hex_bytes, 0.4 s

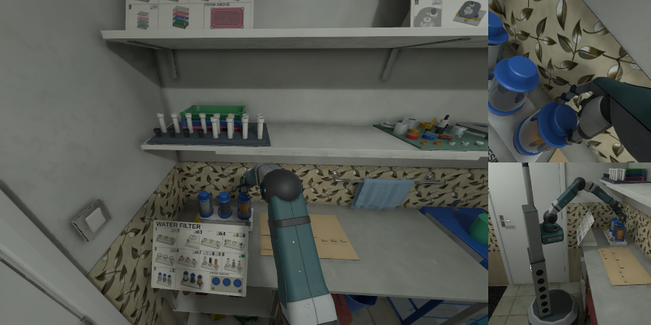R 1 642 727, 0 100 0, -17 0 98, 17, tips -7 25 124, 37 68 126, 6 45 69. Base. Camera 847, 0 50 86, 100 0 0

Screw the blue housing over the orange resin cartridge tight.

800800800800800800E948778008027B27FE7F8800800800800800800
